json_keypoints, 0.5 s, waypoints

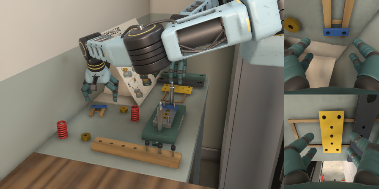R 345 -209 884, 0 0 -100, 0 -100 0, 69, tips 19 -43 132, 19 43 131, -19 42 131, -19 -43 131. L 583 20 871, 9 -36 -93, 97 24 0, 85, tips 19 51 131, 19 -50 131, -19 -50 131, -19 50 131. Base. Camera 166 850 1273, 28 -87 -40, -95 -30 -1
{"right": {"points": [345.2, -209.3, 1003.7, 345.0, -164.3, 883.9, 345.0, -253.5, 883.5], "thumb": [18.6, -42.7, 131.6], "index": [18.6, 42.7, 131.4], "middle": [-18.6, 42.5, 131.2], "ring": [-18.6, -42.8, 131.5]}, "left": {"points": [572.3, 63.9, 982.7, 634.4, 33.2, 871.5, 532.5, 7.6, 871.3], "thumb": [18.6, 50.8, 131.3], "index": [18.6, -50.4, 130.9], "middle": [-18.6, -50.1, 131.0], "ring": [-18.6, 50.0, 131.2]}, "base": [0.0, 0.0, 0.000]}

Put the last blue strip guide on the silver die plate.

{"right": {"points": [345.5, -209.5, 1003.5, 345.2, -164.2, 883.7, 345.2, -253.9, 883.4], "thumb": [18.6, -42.9, 131.6], "index": [18.6, 42.6, 131.4], "middle": [-18.6, 42.8, 131.2], "ring": [-18.6, -43.2, 131.4]}, "left": {"points": [571.8, 64.8, 955.1, 634.2, 34.7, 843.9, 532.1, 8.1, 843.8], "thumb": [18.6, 51.0, 131.3], "index": [18.6, -50.8, 130.8], "middle": [-18.6, -50.4, 130.9], "ring": [-18.6, 50.3, 131.2]}}
